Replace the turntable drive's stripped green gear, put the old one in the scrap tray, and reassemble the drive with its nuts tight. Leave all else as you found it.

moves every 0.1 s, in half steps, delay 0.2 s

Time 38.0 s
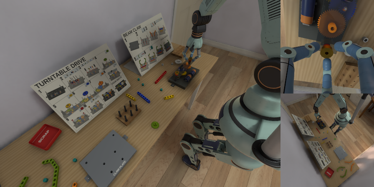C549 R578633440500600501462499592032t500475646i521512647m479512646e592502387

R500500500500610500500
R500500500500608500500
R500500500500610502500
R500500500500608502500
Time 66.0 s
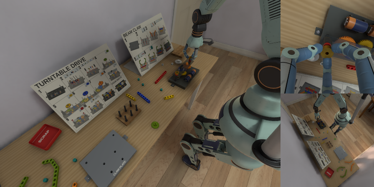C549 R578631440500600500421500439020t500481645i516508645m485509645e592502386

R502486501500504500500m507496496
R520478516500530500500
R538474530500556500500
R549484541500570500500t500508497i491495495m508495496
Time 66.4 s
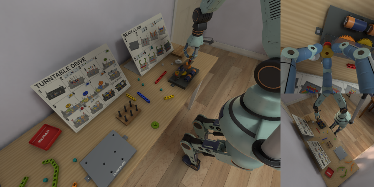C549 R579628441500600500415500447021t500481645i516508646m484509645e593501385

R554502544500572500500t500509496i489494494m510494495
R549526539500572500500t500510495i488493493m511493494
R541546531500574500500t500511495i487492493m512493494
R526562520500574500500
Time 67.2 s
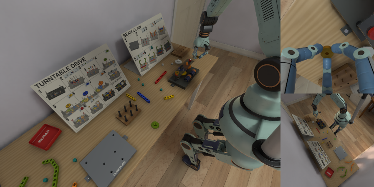C549 R594643453500600499413500550020t500482645i515509645m484509645e597511400

R500540498500512500500
R500526500t500508497i490493495m510494496
R500516500t500506497i492495496m507495496
hold
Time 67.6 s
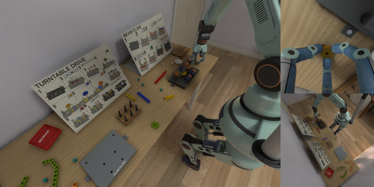C549 R594652453500600500422500563020t500482645i515509645m484509645e596517405

R500502500t500507497i492495496m508495496
hold
R500500500
Rt500505498i494496497m506497498
R500500500500502500500t500502499i498499499m502499499
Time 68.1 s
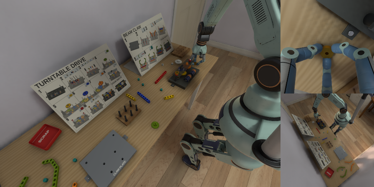C549 R594653453500600500422500563021t500481645i516509645m484509645e596517406

R500500500500504500500t500499500i501501500m499500500
R500500500500500500500t500497500i503501500m498501500
Ri502501500m498501500
hold
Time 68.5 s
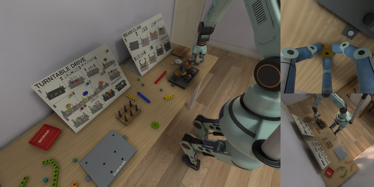C549 R594653453500600500423500564024t500479646i517510646m482509645e596517406

R500498500500502500500t500499500i502501500
R500494500500500500500t500498501i502502501m498501501
R500490500500498500500i503502501m498502501
R500480500t500498501m498502501
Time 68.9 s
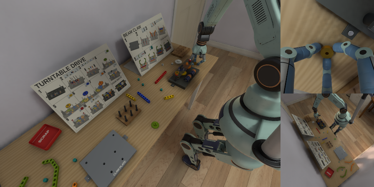C549 R594653453500600500423500564027t500478645i519510646m481510645e596517406

R500466500500502500500
R500434498500520500500
R497406495500540500500m499501500
R481394480500552500500
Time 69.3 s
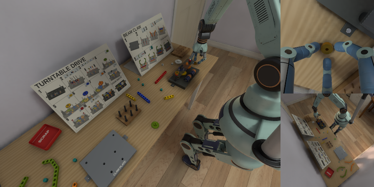C549 R594647453500600500424500565032t500476647i521512646m479512646e597512401

R461404460498556500500
R437436437498556500500
R420472419498556500500
R414492410498556500500
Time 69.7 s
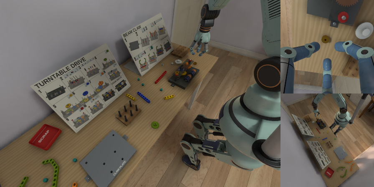C549 R588626446500600501455499589033t500476647i521512646m478513646e596499385

R412498408498558500500
R412500408498558500500
R414502410499556502500
R419504415499552502500
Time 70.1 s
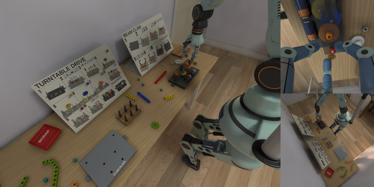C549 R567624425501600500501500600033t500476647i521512646m478513646e591495373

R428508425498548500500
R442518442498540500500
R459528461499530502500
R478534479499518502500
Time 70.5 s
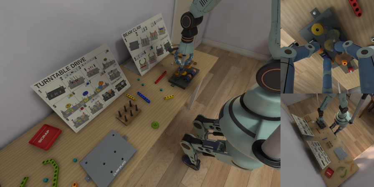C549 R553625410501600500533499594033t500476647i521512646m478513646e587494368

R492532494
R500524500
R500516500
R500508500
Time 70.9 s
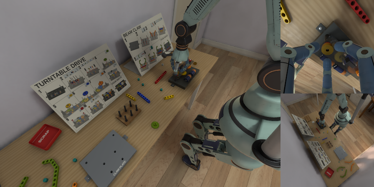C549 R549631406500600500543500590033t500476647i521512646m478513646e583497371

hold
hold
R500500500500498500500t500506500i495497500m504497500
R500500500500496500500t500511500i490494500m510494500
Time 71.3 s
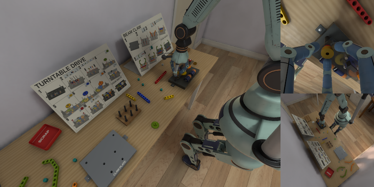C549 R549633406500600500543500590033t500476647i521512646m478513646e582498372

R500500500500494500500
R500500500500494500500t500504498i494497497m506497497
R500500500500494500500t500511493i486492490m515491490
R500502500500488500500t500517489i478488484m522487484
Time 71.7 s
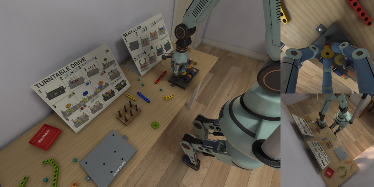C549 R549633406500600500540500592021t500482648i516509648m483510648e582498371

R500500500500452500500t500513493i483490490m518490490
R500498500502414500500i484491491
R500498500502398500500m518492490
R500498500500392500500t500515492i482489489m520490488
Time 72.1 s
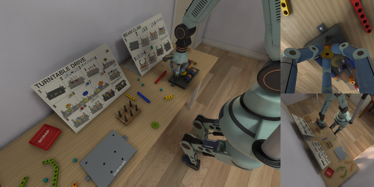C549 R549633406500600500506500600019t500483646i515509645m483509646e582498372

R500498500500394500500t500517491i480488487m523489486
R500498500500394500500t500519490i478486485m525487484
R498498500500392500500
R499498502500392500500
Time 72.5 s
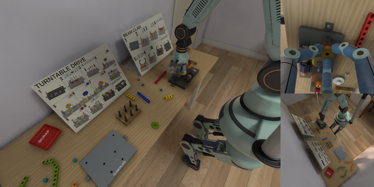C549 R549633406500600500432500574019t500483646i515508645m483509646e582498371

R498498500500394500500i478487485
R498498500500394500500
R498498500500392500500
R498498500500392500500
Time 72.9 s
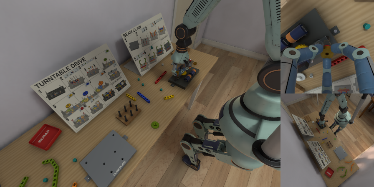C549 R550633406500600500400500502019t500483646i515508645m484509646e582498372

R498498500500392500500
R498498500500392500500
R498498500500394502500
R498498500500394502500
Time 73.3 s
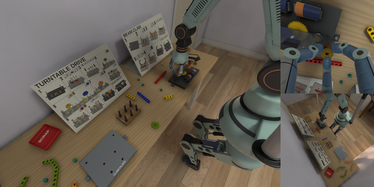C549 R550633406500600500437500422019t500483646i515507645m484509646e582498372

R498498499502392500500
R498498499502392500500
R498498499500392500500i476489485m523487485
R498498499500402500500
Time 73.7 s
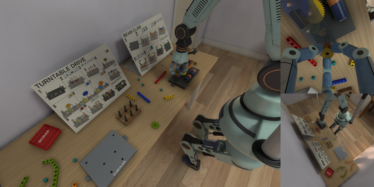C549 R550633406500600500503500400019t500483646i516507645m484509645e582498371

R498498499500436500500
R498498499500478500500
hold
hold
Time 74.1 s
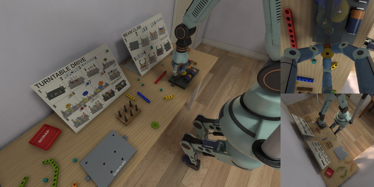C549 R549633406500600500549500413019t500483646i516508646m484509646e582498372

R500500500500500500500
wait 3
R500498498500504500500t500511495i485492492m515492492
R498498499500506500500t500502499i497499499m503498499
R498498499500506500500t500498500i501501500m499501500
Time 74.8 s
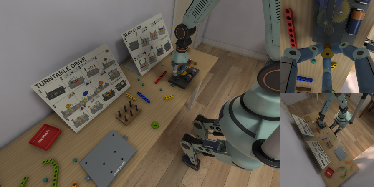C549 R550633406500600500549500413019t500483646i516508646m484509646e582498372

R500498498500512500500t500496500i502502500m496501500
R500500498500548500500i502502500m496501500
R500500500500588500500m497501500
R500500500500606500500m499501500
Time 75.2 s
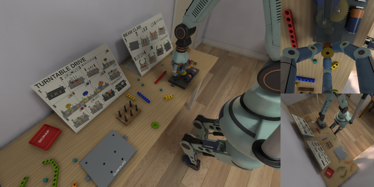C549 R549633406500600500539500408025t500480646i519509646m482510646e582497371

R500500500500610500500t500498500i501501500
R500500500500608500500i501502500m499501500
R500500500500610500500t500498500i501502500
R500500500500608502500i501501500
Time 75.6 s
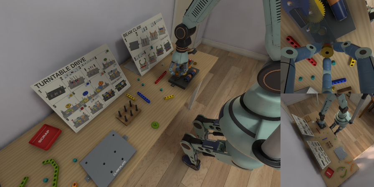C549 R549633406500600500463500407029t500478646i520511646m480511646e582498371

R500500500500608502500
R500500500498608500500
R500500500498610500500
R500500500500610500500t500499500
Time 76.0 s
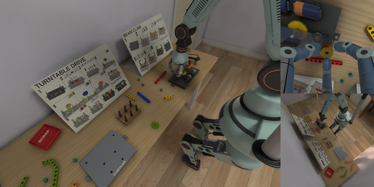C549 R549633406500600500404500473031t500476646i521512646m479511646e583497371

R500500500500610500500
R500500500500610500500
R500500500498610500500
R500500500498608500500
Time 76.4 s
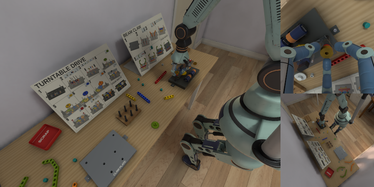C549 R549633406500600500410500544032t500476646i521512646m479512646e582497371

R500500500500610500500
R500500500500608500500
R500500500500610500500
R500500500500610500500
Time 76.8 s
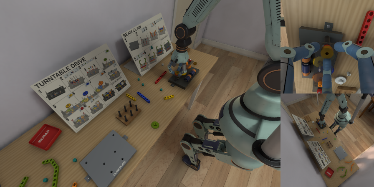C549 R549633406500600500471500596032t500475646i521512646m479512646e582498371

R500500500500610500500
R500500500500608500500
R500500500500608500500
R500500500500610500500
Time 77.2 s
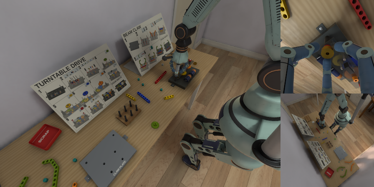C549 R549633406500600500550500587032t500475646i521512646m479512646e582498371

R500500500500610500500
R500500500500610500500
R500500500500610500500
R500500500500608500500
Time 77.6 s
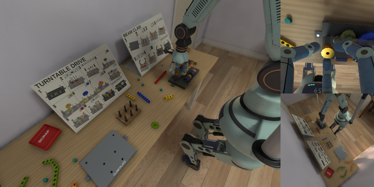C549 R549633406500600500598500522032t500475646i521512646m479512646e582498371

R500500500500602500500
R500500500500564500500
hold
hold
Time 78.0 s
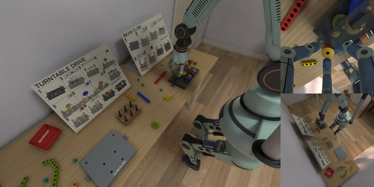C549 R549633406500600500584500446032t500475646i521512646m479512646e582498371

hold
R500500500500498500500t500510500i491495500m509495500
R500500500500496500500
R500500500500494500500i494496500m506497500
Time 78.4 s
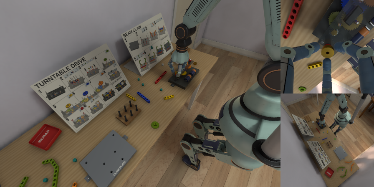C549 R549633406500600500584500446029t500477646i520511647m480511646e583497371

R500500500500494500500t500500499i495497497m503499498
R500502500500494500500t500505496i489494493m509495494
R500502500500488500500i489493493m510495494
R500500500500452500500i490494494m509496495
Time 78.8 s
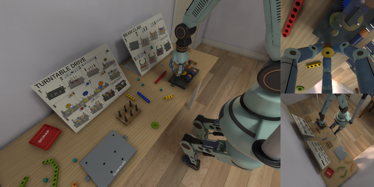C549 R549633406500600500586500449021t500481646i516510647m484509646e583498371

R500498500500412500500
R498498500502394500500t500506497i490493494
R498498500502392500500t500508496i489492493m511496494
R500498500500392500500t500509496i488490493m513495493
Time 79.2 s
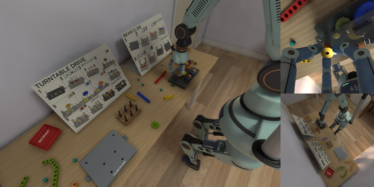C549 R549633406500600500600500502021t500482645i516510646m484508646e582498371

R500498500500390500500i487489492m514494493
R498498500500392500500m514495493
R498498500500392500500
R498498500500390500500i488489492
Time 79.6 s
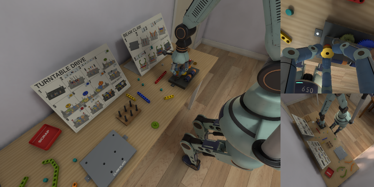C549 R549633406500600500559500581020t500482645i515510646m484508645e582498371

R498498500500390500500
R498498500500390500500
R498498500500392500500
R498498500500392500500
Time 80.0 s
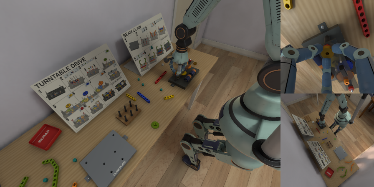C549 R550633406500600500491500600020t500482645i515509646m484508645e582498371

R498498499500392500500
R498498499500392500500
R500498498500392500500
R500498500500392500500
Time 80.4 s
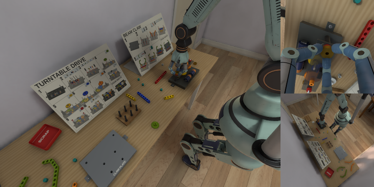C549 R549633406500600500421500562020t500482645i515509645m484508645e582498371

R500498500500390500500
R500498498500390500500
R500498498500390500500
R500498498502390500500
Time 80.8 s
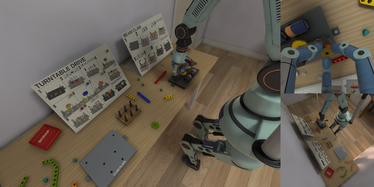C549 R549633406500600500401500485020t500481645i516509645m484508645e583498371

R500498498502392500500
R500498500500392500500
R500498500500390500500t500510495i489490493m514496493
R500498500500392500500
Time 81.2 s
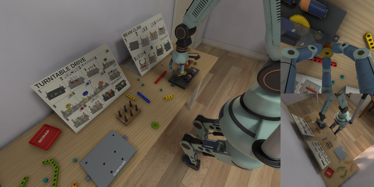C549 R549633406500600500444500417020t500481645i516509646m484508645e582497371

R500498500500392500500
R500498500500390500500
R500498500502398500500
R500498500502436500500i487491493m512494494
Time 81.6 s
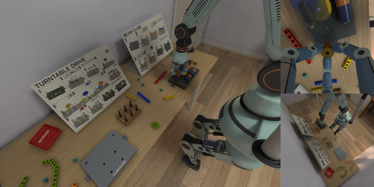C549 R549633406500600500522500402020t500482645i517508646m485509645e582498371

hold
Rt500507496i489492494m509495495
R500498500500500500500t500505498i491493496m507496497
Rt500504499i493495497m505497498
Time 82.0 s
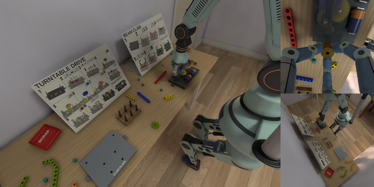C549 R549633406500600500548500413021t500481645i517509646m485509645e582497371

R500498500500502500500t500502499i498498499m502499499
R500498500500504500500t500499500i501501500m500501500
R500498500500506500500t500498500i502501500m498502500
R500500500500514500500
R500500500498548500500
R500500500498586500500
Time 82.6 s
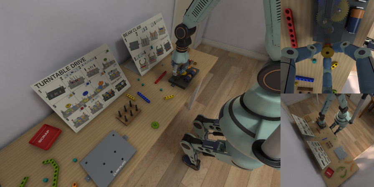C549 R549632406500600500545500411025t500479646i519510646m483510646e583497371

R500500500500604500500t500499500i501501500m498501500
R500500500500610500500i501502500
R500500500500608500500t500498501i502502500m498501501
R500500500500610500500t500498501m498501501
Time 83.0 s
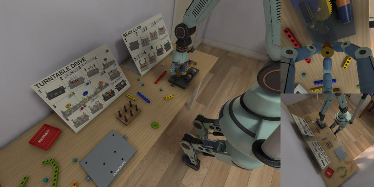C549 R549632406500600500473500404028t500478646i520510646m481511646e583497371

R500500500500610500500t500498501
R500500500500610500500
R500500500500610500500t500499500m499500500
R500500500498608500500
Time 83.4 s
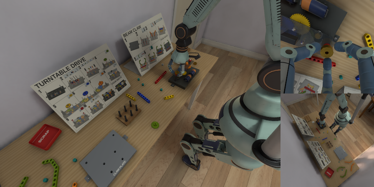C549 R549632406500600500416500446031t500477647i521512646m480512646e583497371

R500500500498610500500
R500500500500608500500
R500500500500608500500
R500500500500608500500
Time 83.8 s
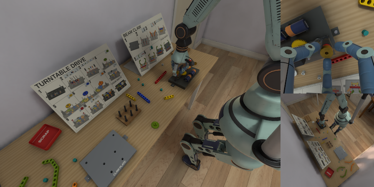C549 R549632406500600500403500525032t500476647i521512646m479512646e583497371

R500500500500610500500
R500500500500608500500
R500500500500608500500
R500500500500610500500
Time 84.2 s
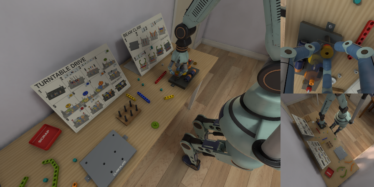C549 R549632406500600500452500587032t500476647i521512646m479512646e583497371

R500500500500608502500
R500500500500608502500
R500500500500608500500
R500500500500610500500
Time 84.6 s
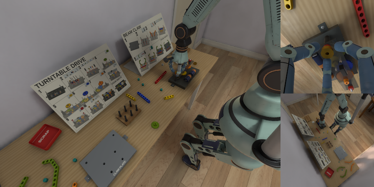C549 R549632406500600500531500595032t500476647i521512646m479512646e583497371

R500500500500608500500
R500500500500608500500
R500500500500610500500
R500500500500610500500
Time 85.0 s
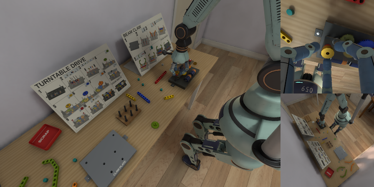C549 R549632406500600500591500542032t500476647i521512646m479512646e583497371

R500500500500608500500
R500500500500602500500
R500500500500562500500
R500500500500522500500
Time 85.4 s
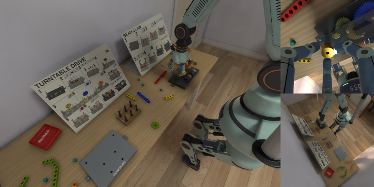C549 R549632406500600500593500462032t500476647i521512646m479512646e583497371

hold
hold
R500500500500496500500t500506500i495498500m505497500
R500500500500494500500t500503500i498500500m501499500
